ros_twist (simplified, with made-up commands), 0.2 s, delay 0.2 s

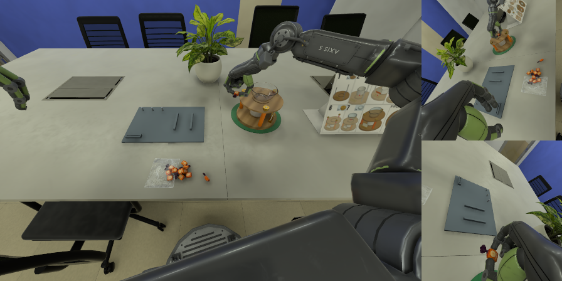R 531 -245 203, -1 1 -100, 71 71 0, 6, tips 18 31 106, 18 61 108, 7 44 67, -10 41 60, -21 41 54. L 424 313 339, 0 0 -100, -48 88 0, 29, tips 15 -25 125, 24 -68 125, 7 -69 125, -10 -40 66, -21 -39 59. Base. Head -16 50. Camera 95 -20 511, 61 -17 -77, -27 -96 0

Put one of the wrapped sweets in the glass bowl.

right_twist: {linear: {x: 0.116, y: -0.249, z: 0.018}, angular: {x: 0.02, y: -0.03, z: -0.58}}
right_gripper: {position: 0.003}
right_thumb: {thumb_x: 0.000, thumb_y: 0.000, thumb_z: 0.000}
right_index: {index_x: 0.000, index_y: 0.000, index_z: 0.000}
right_middle: {middle_x: 0.000, middle_y: 0.000, middle_z: 0.000}
right_ring: {ring_x: 0.000, ring_y: 0.000, ring_z: 0.000}
right_little: {little_x: 0.000, little_y: 0.000, little_z: 0.000}
left_twist: {linear: {x: 0.000, y: 0.000, z: 0.000}, angular: {x: 0.00, y: 0.00, z: 0.00}}
left_gripper: {position: 0.029}
left_thumb: {thumb_x: 0.000, thumb_y: 0.000, thumb_z: 0.000}
left_index: {index_x: 0.000, index_y: 0.000, index_z: 0.000}
left_middle: {middle_x: 0.000, middle_y: 0.000, middle_z: 0.000}
left_ring: {ring_x: 0.000, ring_y: 0.000, ring_z: 0.000}
left_little: {little_x: 0.000, little_y: 0.000, little_z: 0.000}
cmd_vel: {linear: {x: 0.000, y: 0.000}, angular: {z: 0.00}}
head: {pan: 0.00, tilt: 0.00}
